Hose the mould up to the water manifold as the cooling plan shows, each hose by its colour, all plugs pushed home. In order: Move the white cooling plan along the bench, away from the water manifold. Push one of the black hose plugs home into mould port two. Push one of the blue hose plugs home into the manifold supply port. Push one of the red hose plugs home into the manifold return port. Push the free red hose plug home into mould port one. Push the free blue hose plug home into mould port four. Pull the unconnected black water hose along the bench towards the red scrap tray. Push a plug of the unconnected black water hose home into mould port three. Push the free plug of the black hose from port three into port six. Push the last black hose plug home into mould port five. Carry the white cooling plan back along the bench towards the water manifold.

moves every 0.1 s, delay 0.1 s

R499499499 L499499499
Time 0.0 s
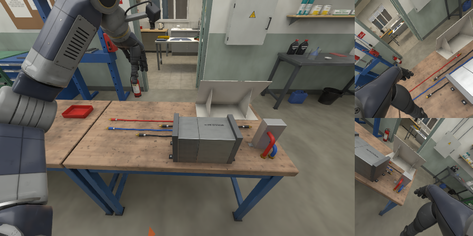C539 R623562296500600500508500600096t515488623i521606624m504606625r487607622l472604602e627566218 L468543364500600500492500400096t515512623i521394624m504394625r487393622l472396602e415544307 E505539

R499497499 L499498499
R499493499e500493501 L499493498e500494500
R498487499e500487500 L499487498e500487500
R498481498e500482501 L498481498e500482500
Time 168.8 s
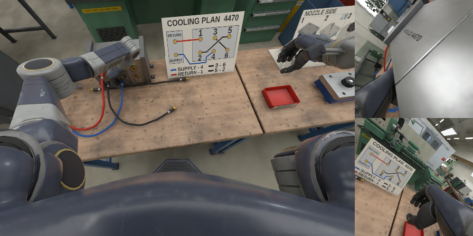C566 R590584335500598521501479598026t515527624i521567625m504568626r488568621l472570609e622584243 L424648369501600493600500505011t515467624i524439627m504442626r487446622l473446609e413572309 E500566

R499503503499500500500 Li496521492l500501500
R498507510 Lt503476490i497515494m500505497r500501498l499497501
R497512517498500500500 L499499497t501493497i498503497m500497499r500492499l499490501
R496517523496500500500 L499497497t500506500i499495499m500492500r501491499l500487500e502497502
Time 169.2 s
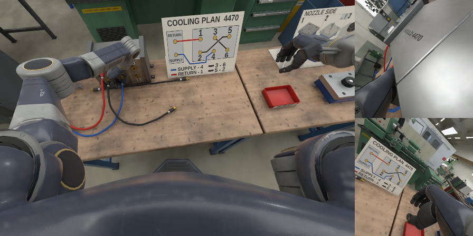C566 R590585336500598520501480598026t515527624i521567625m504568626r488568621l472570609e622585245 L424648369501600494600500505011t515467625i522439627m504442626r487446622l473446609e413572309 E500566

R496521530496500500500 L499491496t500508500i499494499m501491500r501489500e499493501
R495525536495500499500 L500483495t499508500r500492500l501493499e496490501
R494530541494500499500 L500475492500503500500t499504500m500498500
R494531543494500500500e492497539 L500469489500507501500t500501500
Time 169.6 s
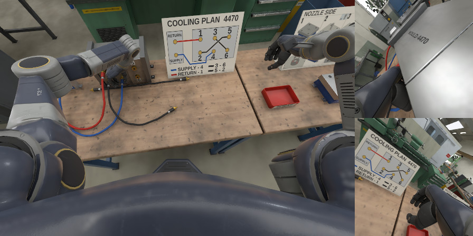C566 R589594348500599514501486599026t515527624i521567625m504568626r488568621l472570609e621585256 L424646368501600493600500505024t515472624i521434625m504433625r488435621l472433609e411570309 E500566

R494529540495500500500e491497535 L500468483501514502500t500499500i500501500
R495525536496500500500e489497533 L501470478501521502500
R496520529497500500500 L501470473501525502500
R497516523498500499500 L501469471502527503500
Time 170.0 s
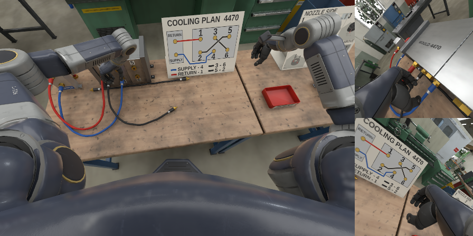C566 R586608367500600503501497600026t515527624i521567625m504568626r488568621l472570609e617583271 L424631361497600495599502484026t515474624i521433625m504433625r487432621l473430609e401561303 E500566

R498511516498500499500 L502470471502528503500e473472473
R498507510 L502471471502529503500e476471471
R499503504500500500500 L501473470502528502500e476474465
L501474470503528501500e476476458
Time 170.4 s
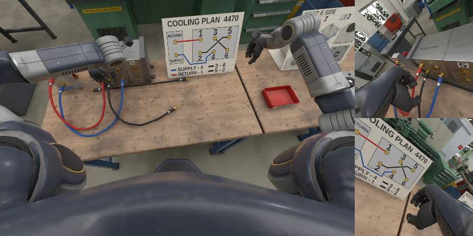C566 R585614376500600500501500600026t515527624i521567625m504568626r488568621l472570609e614583279 L425618350491600501583508445026t515474624i521433625m504433625r487432621l473430609e389550292 E500566

L501473470503528501500e476477451
L501473470504528501500e479478444
R500500499 L501474470504528500500e480490433
L501474471504528500500e484502425
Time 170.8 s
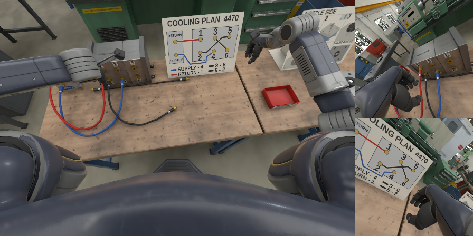C566 R585614376500600500500500600026t515527624i521567625m504568626r488568621l472570609e614583279 L425607337491599510553513416026t515474624i521433625m504433625r487432621l473430609e379539270 E500566

L500476473503526499500
L499478476503523499500
L500482480503519499500e506502439
L501485484502515499500e507510455
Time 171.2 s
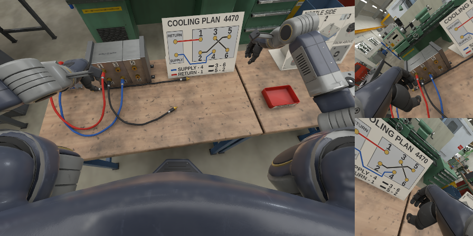C566 R585614376500600500501500600026t515527624i521567625m504568626r488568621l472570609e614583279 L426597328495599517521517404026t515474624i521433625m504433625r487432621l473430609e375537238 E500566

L500490489501511499500
L499493493501507500500
L499496497501503500500
hold
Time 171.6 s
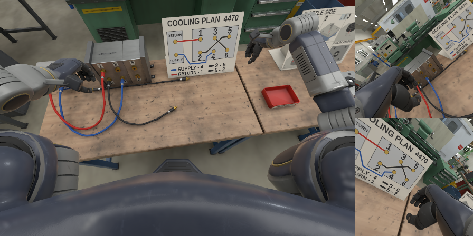C566 R585614377500600500501500600026t515527624i521567625m504568626r488568621l472570609e614583280 L426591322500598520501520402026t515474624i521433625m504433625r487432621l473430609e378539223 E500566

L500500499
hold
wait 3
R501499499
hold
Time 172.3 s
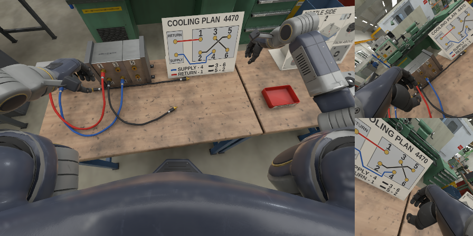C566 R585614376500600500501500600026t515527624i521567625m504568626r488568621l472570609e614583280 L426591321500598520500520402026t515474624i521433625m504433625r487432621l473430609e378540222 E500566

hold
hold
Le498505501
Le496516502
Le495524503
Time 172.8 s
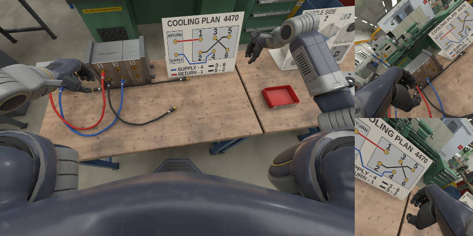C566 R586614376500600500501500600026t515527624i521567625m504568626r488568621l472570609e614583280 L426591321500598520500520402026t515474624i521433625m504433625r487432621l473430609e378541222 E500566

Le496522504
hold
hold
hold
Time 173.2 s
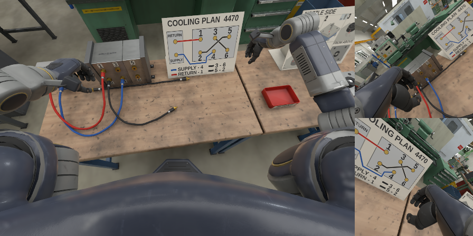C566 R586614376500600500501500600026t515527624i521567625m504568626r488568621l472570609e614583280 L426591322500598521500521402026t515474624i521433625m504433625r487432621l473430609e377549223 E500566

B500502500
B500508502
B500517504
B500527506
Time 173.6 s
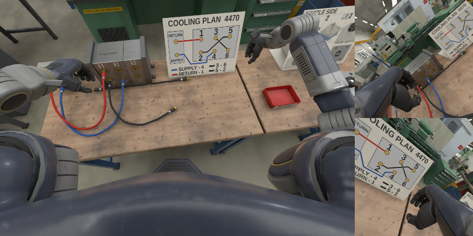C566 R585614376500600500501500600026t515527624i521567625m504568626r488568621l472570609e613583279 L426591321499598520500520402026t515474624i521433625m504433625r487432621l473430609e376548223 E500566

B500537508
B500545510
B500552512
B500557513
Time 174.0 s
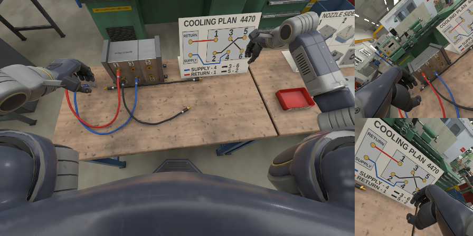C566 R585614376500600500500500600026t515527624i521567625m504568626r488568621l472570609e616583279 L425591321500598520500520402026t515474624i521433625m504433625r487432621l473430609e379549223 E500566

B500561514
B500563514
B500564514
B500563514
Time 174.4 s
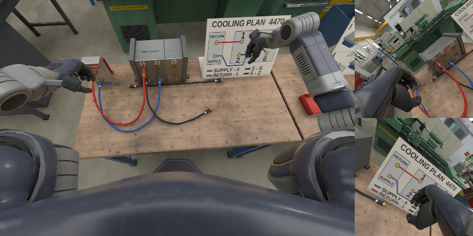C566 R586614376500600500501500600026t515527624i521567625m504568626r488568621l472570609e617583279 L426591321500598520500520402026t515474624i521433625m504433625r487432621l473430609e380548223 E500566

B500560514
B500556513
B500550512
B500543510
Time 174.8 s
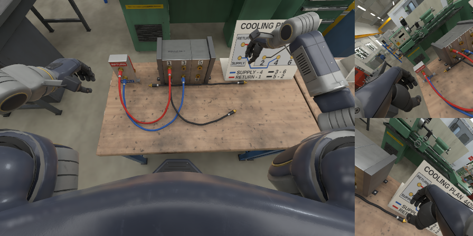C566 R586614376501600500501500600026t515527624i521567625m504568626r488568621l472570609e618583279 L426591321500598520500520402026t515474624i521433625m504433625r487432621l473430609e380548223 E500566

B500535508
B500525505
B500515503
hold
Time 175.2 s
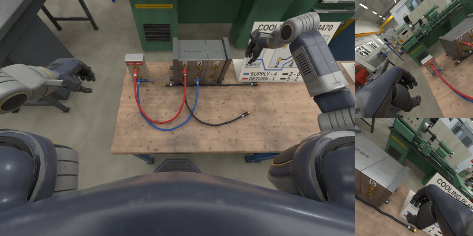C566 R586614376501600500501500600026t515527624i521567625m504568626r488568621l472570609e616583279 L427592321500598520500520402026t515474624i521433625m504433625r487432621l473430609e379548223 E500566

hold
hold
hold
hold
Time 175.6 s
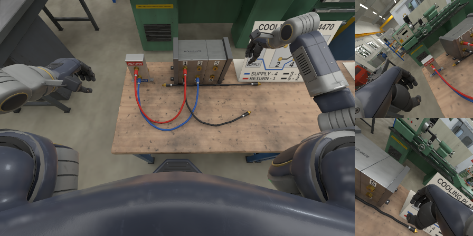C566 R586614376500600500501500600026t515527624i521567625m504568626r488568621l472570609e613583279 L426591321500598520500520402026t515474624i521433625m504433625r487432621l473430609e376548223 E500566

R498500499
R498506499
R499515499
R498526498
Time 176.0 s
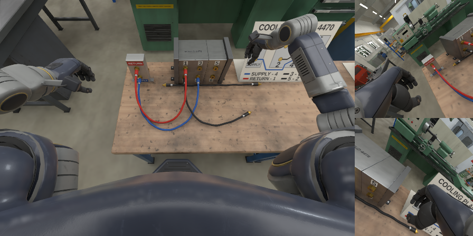C566 R586616377500600500501500600026t515527624i521567625m504568626r488568621l472570609e614583279 L426591322500598520500520402026t515474624i521433625m504433625r487432621l473430609e377548223 E500566

R497534498
R496541499e493518494
R495546499e491519494
R496542498500499500500e491518495
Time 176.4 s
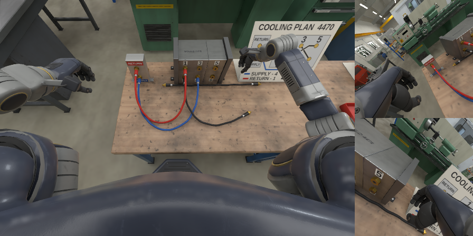C566 R584632376500600500500500600026t515527624i521567625m504568626r488568621l472570609e611590277 L426591322500598520500520402026t515474624i521433625m504433625r487432621l473430609e377548223 E500566

R496534498e492514497
R497523499
R498515499
R499507499
